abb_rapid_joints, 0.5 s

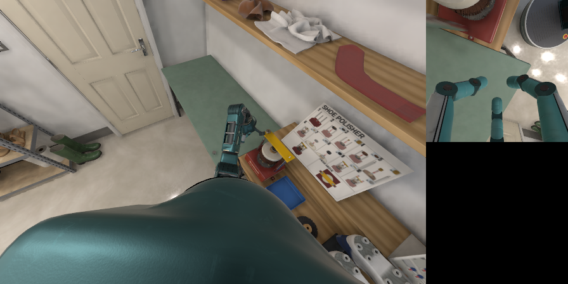R joints -5 29 86 -33 -91 -128, 567 -20 247, 0 1 -100, -58 82 0, 36, tips 0 -26 152, 23 13 152, -23 13 152. Torso joints 830. Camera 95 18 929, 49 14 -86, 27 -96 0
MoveAbsJ [-4.6,28.5,86.3,-33.1,-91.1,-128.4], vmax, fine, tool0;
g_MoveTo 36.1;
Set_thumb [0.0,-26.1,151.9];
Set_index [23.0,13.3,152.0];
Set_middle [-22.8,13.2,152.5];
Set_torso [829.6];

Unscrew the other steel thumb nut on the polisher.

MoveAbsJ [0.4,37.0,81.0,-39.5,-102.6,-118.7], vmax, fine, tool0;
g_MoveTo 36.2;
Set_thumb [0.0,-25.5,152.0];
Set_index [23.4,13.6,152.0];
Set_middle [-22.9,13.3,152.4];
